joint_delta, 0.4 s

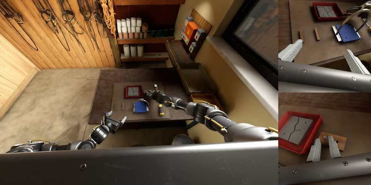R joints 39 20 -79 59 4 -13 -122, 654 -108 49, 71 41 -57, 50 -87 0, 21. L joints 16 40 -89 115 47 -40 -153, 399 144 119, 75 -33 -57, -40 -91 0, 110. Torso joints 934. Base. Head -2 55. Camera 121 -3 818, 57 -2 -82, -4 -100 0

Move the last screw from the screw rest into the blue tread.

R515451501405493543503500 L500500500500501500499500 B500500500
